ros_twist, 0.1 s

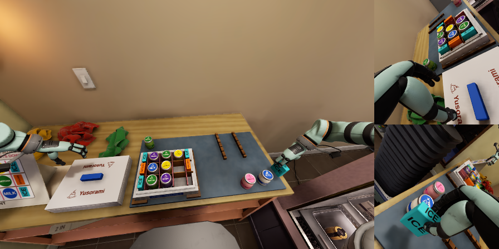R 337 -464 134, 0 0 -100, -18 98 0, 15, tips 13 25 104, 18 52 105, 3 53 105. L 412 411 201, 0 0 -100, -42 91 0, 57, tips 13 -4 104, 18 -74 106, 3 -74 105. Base. Camera 101 -9 646, 72 -8 -69, -10 -99 0

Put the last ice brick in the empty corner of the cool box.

right_twist: {linear: {x: -0.001, y: 0.155, z: 0.142}, angular: {x: -0.02, y: -0.03, z: -0.09}}
right_gripper: {position: 0.001}
right_thumb: {thumb_x: 0.000, thumb_y: 0.000, thumb_z: 0.000}
right_index: {index_x: 0.000, index_y: 0.000, index_z: 0.000}
right_middle: {middle_x: 0.000, middle_y: 0.000, middle_z: 0.000}
left_twist: {linear: {x: 0.000, y: 0.000, z: 0.000}, angular: {x: 0.00, y: 0.00, z: 0.00}}
left_gripper: {position: 0.057}
left_thumb: {thumb_x: 0.000, thumb_y: 0.000, thumb_z: 0.000}
left_index: {index_x: 0.000, index_y: 0.000, index_z: 0.000}
left_middle: {middle_x: 0.000, middle_y: 0.000, middle_z: 0.000}
cmd_vel: {linear: {x: 0.000, y: 0.000}, angular: {z: 0.00}}
